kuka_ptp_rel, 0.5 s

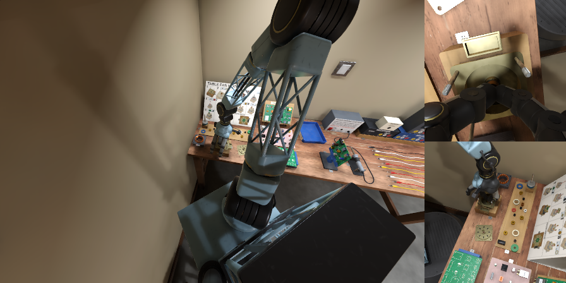R joints 51 27 32 135 -27 27 -121, 464 -166 83, -3 5 -100, -56 83 6, 0, tips 0 -10 175, 30 95 176, 0 7 177, -30 95 176. Torso joints 472. Base. Camera 5 167 836, 53 -29 -80, -49 -87 0

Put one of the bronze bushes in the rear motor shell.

PTP_REL {A1 1.34, A2 -1.26, A3 1.55, A4 -0.20, A5 1.45, A6 1.47, A7 -1.24}
GRIP(19.8)
SET_thumb({thumb_x 0.0, thumb_y -33.8, thumb_z 11.4})
SET_index({index_x 0.0, index_y 29.7, index_z -19.5})
SET_middle({middle_x 0.0, middle_y 45.0, middle_z 19.0})
SET_ring({ring_x 0.0, ring_y 29.7, ring_z -19.5})
